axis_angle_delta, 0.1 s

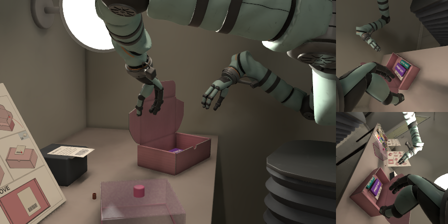R 464 -208 946, 31 18 -93, 13 96 23, 43, tips 12 11 104, 18 67 105, 4 67 105. L 495 117 970, 26 1 -97, 9 100 3, 43, tips 13 -13 104, 18 -68 105, 3 -68 105. Base. Camera -13 806 1120, 53 -83 -17, -84 -54 3

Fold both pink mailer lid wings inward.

right position: 1.6 -0.9 1.3; rotation: -0.72 -0.05 0.70 8.7; gripper: 4.3; thumb: 0.0 0.0 0.0; index: 0.0 0.1 0.0; middle: 0.0 0.1 0.0
left position: 1.5 -1.7 0.9; rotation: 0.15 -0.39 -0.91 6.6; gripper: 4.3; thumb: 0.0 0.1 0.0; index: 0.0 0.0 0.0; middle: 0.0 0.0 0.0
base: 0.0 0.0 0.0
